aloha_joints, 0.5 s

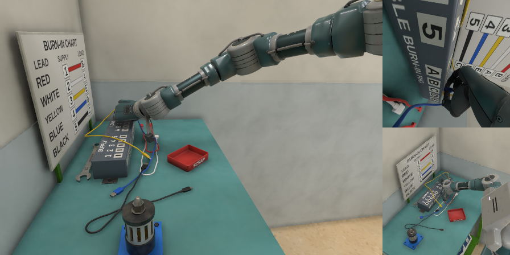R joints 63 61 -93 62 1 -46 43, 611 -631 885, 2 -88 -48, 100 -1 5, 0, tips 15 36 105, 18 58 109, 7 44 65, -10 42 58, -22 41 52. Torso joints 735. Base. Camera 516 203 1194, -18 -91 -39, -98 17 4
[1.095, 1.059, -1.627, 1.086, 0.021, -0.810, 0.747, 0.00, 0.015, 0.036, 0.105, 0.018, 0.058, 0.109, 0.007, 0.044, 0.065, -0.010, 0.042, 0.058, -0.022, 0.041, 0.052, 0.735, 0.000, 0.000, 0.000]

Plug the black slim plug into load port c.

[1.122, 1.096, -1.611, 1.176, 0.103, -0.834, 0.692, 0.16, 0.018, 0.026, 0.106, 0.017, 0.067, 0.107, 0.007, 0.044, 0.073, -0.010, 0.040, 0.066, -0.021, 0.040, 0.058, 0.735, 0.000, 0.000, 0.000]
